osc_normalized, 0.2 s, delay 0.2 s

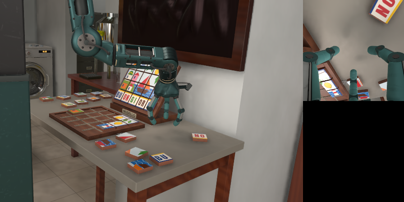R 414 -47 861, 3 0 -100, -61 -79 -2, 73, tips 0 -45 152, 39 22 152, -39 22 152. Base. Camera -206 -912 1195, 52 82 -24, 85 -52 6

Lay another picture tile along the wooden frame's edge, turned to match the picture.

[0.158, -0.134, -0.013, 0.007, 0.013, -0.397, 0.01, 0.000, 0.000, 0.000, 0.000, 0.000, 0.000, 0.000, 0.000, 0.000, 0.000, 0.000, 0.000]
